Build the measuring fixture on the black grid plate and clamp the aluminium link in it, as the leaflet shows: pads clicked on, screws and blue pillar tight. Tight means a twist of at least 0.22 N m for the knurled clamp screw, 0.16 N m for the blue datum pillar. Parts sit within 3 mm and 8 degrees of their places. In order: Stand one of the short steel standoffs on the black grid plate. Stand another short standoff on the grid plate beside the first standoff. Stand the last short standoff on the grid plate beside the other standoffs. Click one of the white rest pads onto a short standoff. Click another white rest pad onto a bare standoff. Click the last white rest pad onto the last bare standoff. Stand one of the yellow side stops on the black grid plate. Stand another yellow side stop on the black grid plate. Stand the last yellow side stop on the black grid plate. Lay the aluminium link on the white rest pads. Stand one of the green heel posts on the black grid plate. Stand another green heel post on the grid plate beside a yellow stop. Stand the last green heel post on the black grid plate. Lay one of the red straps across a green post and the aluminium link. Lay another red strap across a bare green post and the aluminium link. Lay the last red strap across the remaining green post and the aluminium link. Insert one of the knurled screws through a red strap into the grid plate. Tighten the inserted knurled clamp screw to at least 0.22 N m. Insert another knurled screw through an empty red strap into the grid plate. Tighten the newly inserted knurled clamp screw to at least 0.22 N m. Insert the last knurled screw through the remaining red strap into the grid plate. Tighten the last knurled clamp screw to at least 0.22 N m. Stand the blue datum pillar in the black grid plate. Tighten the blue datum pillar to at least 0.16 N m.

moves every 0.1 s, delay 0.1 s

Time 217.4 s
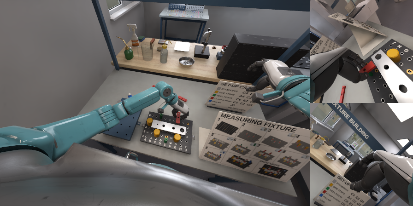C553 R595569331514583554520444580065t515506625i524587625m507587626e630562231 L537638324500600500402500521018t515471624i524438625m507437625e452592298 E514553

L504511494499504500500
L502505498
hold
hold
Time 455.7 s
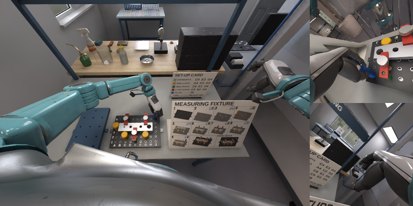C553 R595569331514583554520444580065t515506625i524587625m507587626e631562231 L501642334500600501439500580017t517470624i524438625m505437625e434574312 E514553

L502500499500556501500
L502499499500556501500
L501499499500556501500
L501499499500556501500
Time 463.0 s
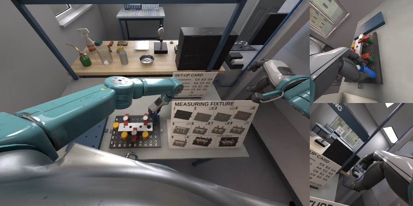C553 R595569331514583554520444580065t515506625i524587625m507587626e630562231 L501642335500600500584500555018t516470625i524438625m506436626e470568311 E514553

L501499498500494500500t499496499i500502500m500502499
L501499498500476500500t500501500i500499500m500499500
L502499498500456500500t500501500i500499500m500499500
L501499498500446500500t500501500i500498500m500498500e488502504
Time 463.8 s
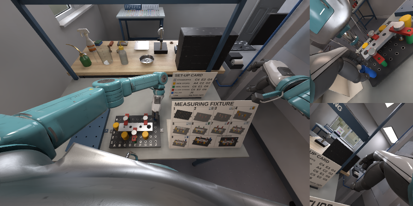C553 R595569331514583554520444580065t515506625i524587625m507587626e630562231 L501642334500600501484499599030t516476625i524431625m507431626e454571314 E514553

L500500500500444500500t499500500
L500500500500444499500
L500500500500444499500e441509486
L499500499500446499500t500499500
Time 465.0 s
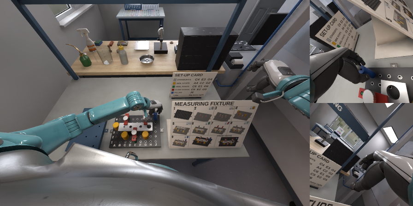C553 R595569331514583554520444580065t515506625i524587625m507587626e630562231 L501641334500600499426500433030t515476625i524430625m507430625e417595288 E514553

L500500500
hold
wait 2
L499501500
hold
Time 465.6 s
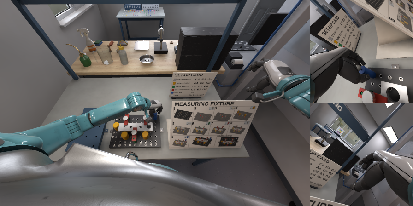C553 R595569331514583554520444580065t515506625i524587625m507587626e630562231 L501641334500600500426500433030t515476625i524430625m507430625e417595288 E514553

hold
Lt500499500i500501500
L500500500500501500500t500494500i500505500m500505500
Li500505500
L500500500500501500500t500494500i500505500m500505500
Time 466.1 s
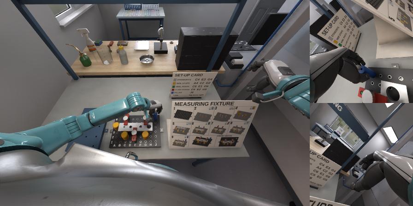C553 R595569331514583554520444580065t515506625i524587625m507587626e630562231 L501642334500600500426500433025t515473625i524433626m507433625e417595288 E514553

L501500500500502500500t500500499i500505500m500505500
L501500500500503500500t500498499i500501500m500501500
L500500500500507500500t500492498i500503499m500502499
L500500499500524500500t501485496i499505498m500504498
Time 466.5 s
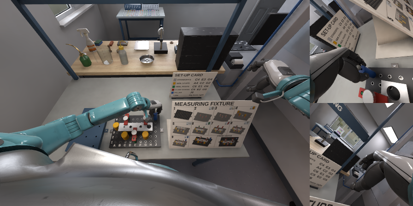C553 R595569331514583554520444580065t515506625i524587625m507587626e630562231 L501642334500600500423500436021t515472624i524436626m507436626e416594289 E514553

L500500500500542500500t502482495i499507498m499507497
L500500500499550500500
L500500501499550500500m500507497
L501500501499552500500t500484496
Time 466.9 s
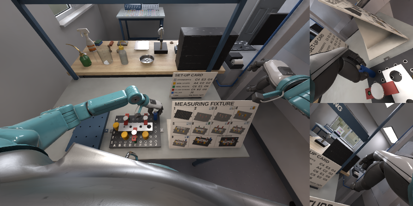C553 R595569331514583554520444580065t515506625i524587625m507587626e631562231 L501642334499600500401499489018t516469624i524437625m506436625e417584300 E514553

L501500500499554499500
L501500500499556499500
L501500500500556500500
L502500499500556500500
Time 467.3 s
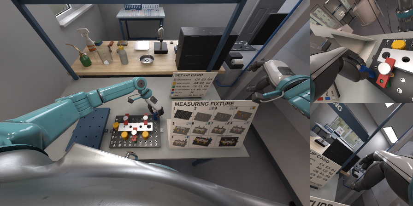C553 R595569331514583554520444580065t515506625i524587625m507587626e631562231 L501642334500600500422500563018t517469625i524437625m506436625e434579309 E514553

L502500499500556500500e561479514
L501500499500557501500
L501500499500557501500
L501499498500556501500t498485495
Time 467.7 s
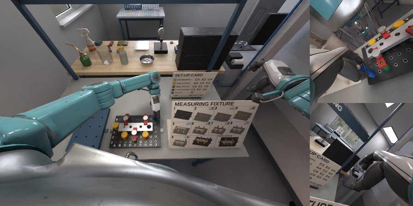C553 R595569331514583554520444580065t515506625i524587625m507587626e630562231 L501642334501600500492500600018t517469625i524437625m506436625e459572312 E514553

L501499498500556501500
L501500499500552501500
L501499498500545501500
L501499498501539501500e503492503
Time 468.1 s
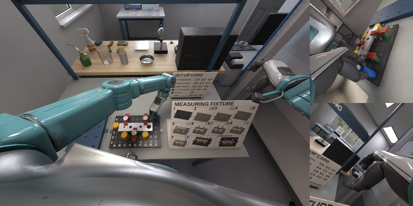C553 R595569331514583554520444580065t515506625i524587625m507587626e630562231 L501642335501600500563500577018t516469624i524437625m506436625e470569310 E514553

L500499499500526501500
hold
L500499498500502501500
hold
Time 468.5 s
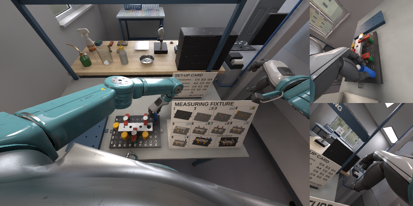C553 R595569331514583554520444580065t515506625i524587625m507587626e630562231 L501642334500600499584500555018t516469624i524437625m506436625e470567311 E514553

hold
L500499499500499500500t499488496i499506498m500506498
L500499499500494500500t499495499i499502499m500502499
L500500499500475501500t500501500i500499500m500499500
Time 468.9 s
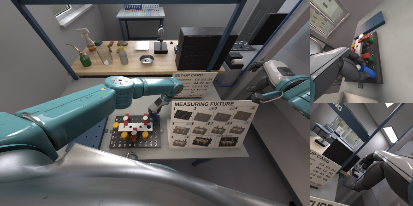C553 R595569331514583554520444580065t515506625i524587625m507587626e630562231 L501642334500600500582500558019t516470624i524437625m506436625e470568311 E514553

L500500498500456501500t500501500m500499500
L500500498500446500500t501501500i500498500m500498500
L499500500500444500500t501501500i500498500m500497500e469504510
L498500501500444500500t501504500i500495500m500495500
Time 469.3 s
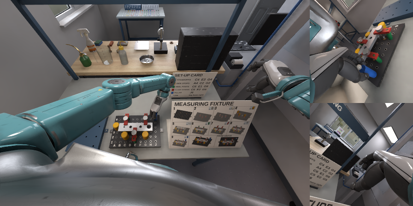C553 R595569331514583555520444580065t515506625i524587625m507587626e630562231 L501642334500600500534500594024t515473625i524435625m507434625e468569311 E514553

L499500500500444500500i500496500m500498500
L499500500500444500500m500499500
L500500500500444500500t499501500e437512496
L500500500500444499500t499500500
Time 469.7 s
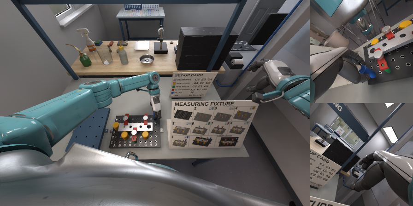C553 R595569331514583555520444580065t515506625i524587625m507587626e630562231 L501642334499600500454499589031t516476625i524431625m507431625e447573313 E514553

L499500499500445499500
L499500499500446499500
L500500499501448500500
L500500498500450500500e467509481
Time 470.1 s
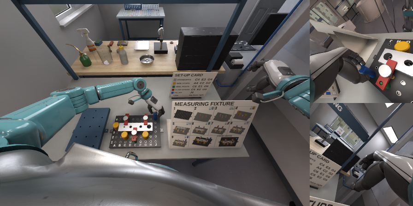C553 R595569331514583555520444580065t515506625i524587625m507587626e631562231 L501642335498600500402498520031t515476625i524430625m507431625e420577307 E514553

L501500498500452499500e478524471
L502500498501451499500e491540460
L500500499501448500500e503543458
L499500501502456499500
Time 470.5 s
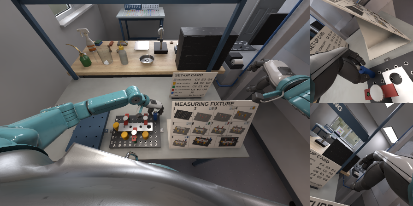C553 R595569331514583554520444580065t515506625i524587625m507587626e631562231 L501642334499600498413498450031t515476625i524430625m507431625e415591293 E514553

L500499502502476499500
hold
hold
hold
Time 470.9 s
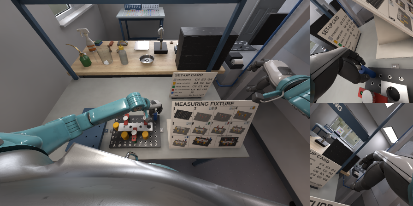C553 R595569331514583554520444580065t515506625i524587625m507587626e630562231 L501642334500600500426500433031t515476625i524430625m507431625e417594288 E514553

Lt500493500i499505500m500505500
hold
L500500500500501500500t500494500i500506500m500505500
L500500500500502500500t500499499i500506500m500505500
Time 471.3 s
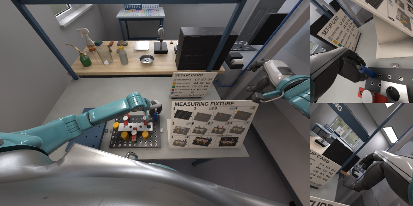C553 R595569331514583555520444580065t515506625i524587625m507587626e630562231 L501642334500600500426500433022t515472625i524435626m507435625e417595288 E514553

L500500500500503500500i500506500m500501500
L500500500500507501500t501493498i500502499m500502499
L500501499500524501500t501486497i499503498m500504498
L500501499499542500500t501485497i499504498
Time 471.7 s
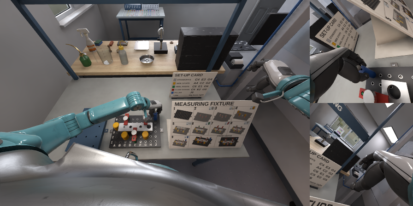C553 R595569331514583554520444580065t515506625i524587625m507587626e630562231 L501642334499600500419500441020t515472624i524438626m506436625e416594289 E514553

L500500500499550499500m500505498
L500500501499551499500t501485496i499506498m500507497
L500500501500552500500t501484495i499507498m499508497
L501500500500554500500
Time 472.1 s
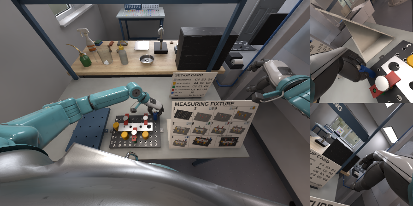C553 R595569331514583554520444580065t515506625i524587625m507587626e630562231 L501642334499600500402499517018t516470625i524437625m506436625e420582303 E514553

L501500500499556499500t500484495
L501500500499556500500
L502500500500556500500
L502500499500556500500e561480513
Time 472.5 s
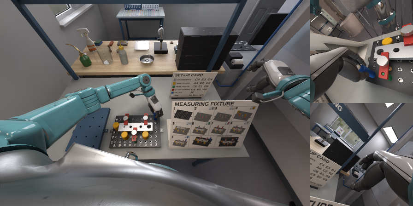C553 R595569331514583554520444580065t515506625i524587625m507587626e630562231 L501642334500600500436500577018t516469624i524437625m506436625e434579309 E514553

L502500499500556501500
L501500499500556501500
L501500499500556501500
L501500498500556501500
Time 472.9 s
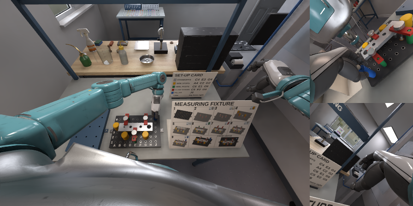C553 R595569331514583554520444580065t515506625i524587625m507587626e630562231 L501642335501600500522500598018t516469624i524437625m506436625e464571312 E514553

L501499498500550501500t498484495
L501499498500540501500
L501500498501533501500e504496501
L501499498501529501500e501489505
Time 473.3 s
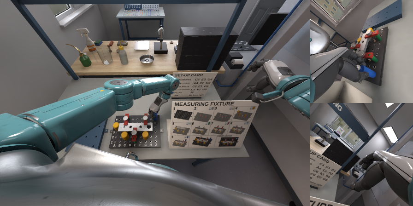C553 R595569331514583554520444580065t515506625i524587625m507587626e630562231 L501642334501600500574500567018t516469624i524437625m506436625e470569310 E514553

L500499498500518501500
hold
hold
Lt498485496
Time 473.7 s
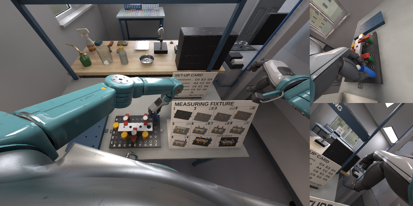C553 R595569331514583554520444580065t515506625i524587625m507587626e630562231 L501642334500600500584500555018t516470624i524437625m506436625e470567311 E514553

L500500498500499500500t499493498i499503499m500503499
L500500498500494500500t501500500i500499500m500499500
L500500498500477500500t500501500
L500500499500460501500t500501500i500498500m500498500
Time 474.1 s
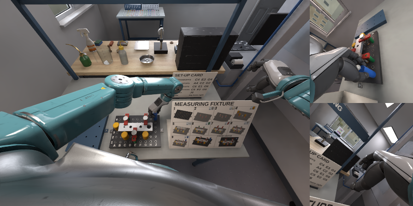C553 R595569331514583554520444580065t515506625i524587625m507587626e630562231 L501642334501600500575500566021t516472625i524436625m506435625e470567311 E514553

L500500499500451501500t500501500i500498500m500498500
L500500500500449500500t500502500i500497500m500496500e477503507
L499501500500449500500t500504499i500496500
L499500500500449500500
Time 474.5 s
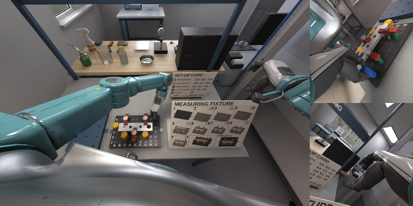C553 R595569331514583555520444580065t515506625i524587625m507587626e630562231 L501642334500600500512500599027t515474625i524433625m506432625e462569313 E514553

L499500500500449500500t500502500m501499500
L499500500500449500500e441509501
L500500500500448500500i499500500
L500500500500448499500t500499500
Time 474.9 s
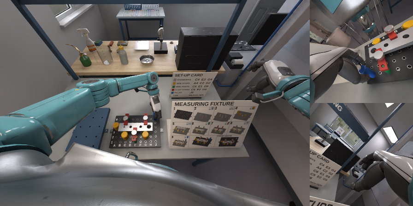C553 R595569331514583555520444580065t515506625i524587625m507587626e630562231 L501642334499600500449499586031t515476625i524431625m507431625e445572314 E514553

L500500499500449499500
L499500499500450499500e451502487
L500500499501452499500
L500500498501454499500e468505485
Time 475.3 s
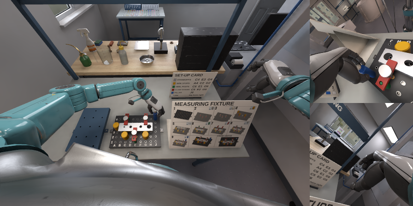C553 R595569331514583555520444580065t515506625i524587625m507587626e630562231 L501642335499600500404499529030t515476625i523431625m507431625e424575310 E514553

L501500497500455499500e477521475
L501500499500454499500e487533468
L500500500501453500500
L500500500501451500500
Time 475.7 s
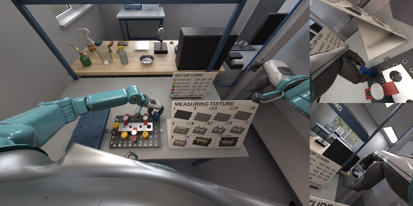C553 R595569331514583555520444580065t515506625i524587625m507587626e630562231 L501642334499600499410499456030t515476625i523431625m507431625e413585297 E514553

L501499501501460499500
L501499501501479500500
hold
L500500500501499500500
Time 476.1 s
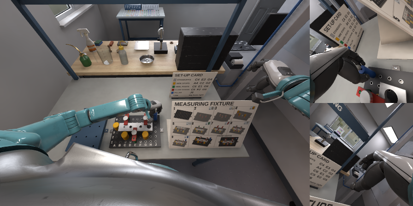C553 R595569331514583554520444580065t515506625i524587625m507587626e630562231 L501642334500600500432500426030t515476625i523431625m507431625e416591292 E514553

hold
L500500499500500500500
Lt500495500i500505500m500505500
L500500500500501500500
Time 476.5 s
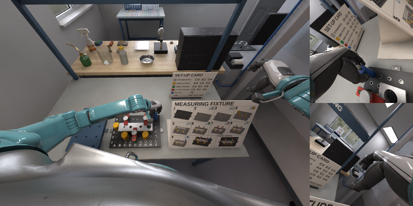C553 R595569331514583555520444580065t515506625i524587625m507587626e630562231 L501642334500600500433500426030t515476625i523431625m507431625e416592292 E514553

L500500500500502500500t500495500i500505500m500505500
Lt499500500i500505500m500505500
L500500500500502500500i500506500m500501500
L500501500500503500500t500492498i500503499m500503498
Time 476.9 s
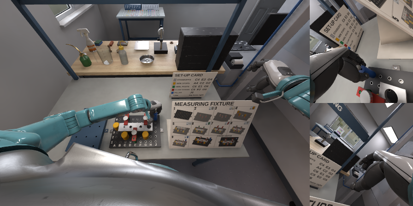C553 R595569331514583554520444580065t515506625i524587625m507587626e630562231 L501642334500600500431500428021t515473625i524437626m507436626e416591292 E514553

L500501500500515501500t502477492i499508496m499509495
L500501499499534501500t504465486i497515494m499515493
L499500500499546500500t504464483i497517493m499517492
L500500500499547499500t504465484
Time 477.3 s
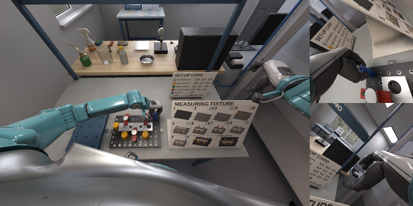C553 R595569331514583555520444580065t515506625i524587625m507587626e631562231 L501642334499600500407499462017t516469624i524438625m506437625e413584299 E514553

L500500501500546499500
L500499501500547500500
L501499500500549500500
L501499500499551500500
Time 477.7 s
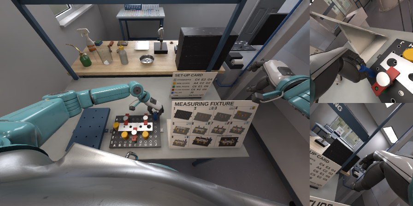C553 R595569331514583554520444580065t515506625i524587625m507587626e630562231 L501642334499600500402499521017t516469624i524438625m506437625e418578305 E514553

L501499500499552500500
L501498499499537500500
L501498499500516500500
L501498499500504500500
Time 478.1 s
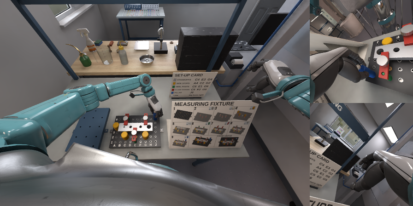C553 R595569331514583554520444580065t515506625i524587625m507587626e630562231 L501642334500600500431500572016t518469624i524438625m506437625e434576311 E514553

hold
Lt500466484i497518493
L501498499500502501500
L501498499500516500500
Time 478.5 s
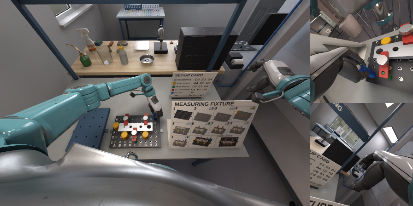C553 R595569331514583554520444580065t515506625i524587625m507587626e630562231 L501642334500600500432500573016t518469624i524438625m506437625e435576311 E514553

L501498499500533500500
L501498499500529500500
L500498499500514501500
hold
